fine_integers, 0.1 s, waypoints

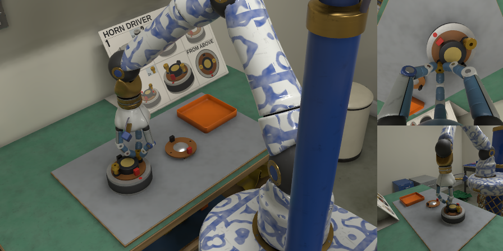R 517 56 90, 0 0 -100, 96 28 0, 13, tips 0 -15 146, 11 8 146, -12 7 146. Base. Camera -289 537 834, 63 -51 -59, -66 -75 -5
51695,5612,8961,-18898,-25083,61,1269,0,-1496,14601,1135,781,14642,-1226,737,14579,0,0,0

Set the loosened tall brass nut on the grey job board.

51705,5515,9066,-8534,-30233,61,0,0,-519,14118,-177,-196,13842,-95,109,13906,46,-36,4
